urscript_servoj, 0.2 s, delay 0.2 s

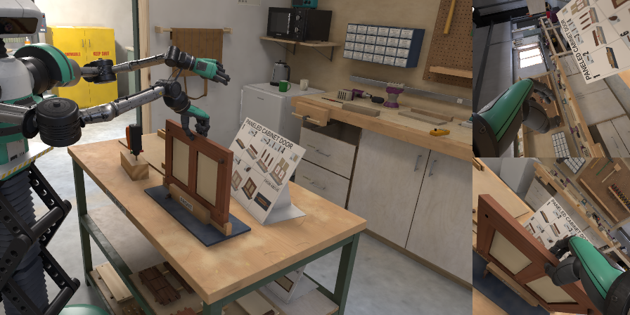R joints 83 1 -74 63 72 -58 5, 553 178 280, 6 7 -100, 56 82 9, 12, tips 20 43 120, 23 72 125, 3 68 123, -10 40 66, -21 39 60. L joints 45 78 -29 99 40 -48 -25, 579 537 414, 48 75 -46, -86 51 -7, 34, tips 15 -22 124, 24 -71 126, 6 -71 125, -10 -40 66, -21 -39 60. Torso joints 379. Base. Camera 829 -1026 700, -10 93 -37, 99 13 6
servoj([1.4405, 0.0116, -1.2971, 1.0928, 1.2501, -1.0036, 0.0794]) # right
rq_move(222) # right
set_thumb([0.020, 0.043, 0.120]) # right
set_index([0.023, 0.072, 0.125]) # right
set_middle([0.003, 0.068, 0.123]) # right
set_ring([-0.010, 0.040, 0.066]) # right
set_little([-0.021, 0.039, 0.060]) # right
servoj([0.7883, 1.3629, -0.5064, 1.7243, 0.6929, -0.8378, -0.4322]) # left
rq_move(164) # left
set_thumb([0.015, -0.022, 0.124]) # left
set_index([0.024, -0.071, 0.126]) # left
set_middle([0.006, -0.071, 0.125]) # left
set_ring([-0.010, -0.040, 0.066]) # left
set_little([-0.021, -0.039, 0.060]) # left
set_torso([0.379])
set_base([0.000, 0.000, 0.0000])

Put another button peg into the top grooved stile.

servoj([1.4414, 0.0114, -1.2972, 1.0933, 1.2496, -1.0049, 0.0821]) # right
rq_move(255) # right
set_thumb([0.022, 0.071, 0.102]) # right
set_index([0.021, 0.050, 0.118]) # right
set_middle([0.004, 0.051, 0.116]) # right
set_little([-0.021, 0.039, 0.059]) # right
servoj([0.7937, 1.3719, -0.5283, 1.6234, 1.1105, -0.9072, -0.7153]) # left
set_little([-0.022, -0.039, 0.059]) # left
set_base([0.000, 0.000, 0.0001])
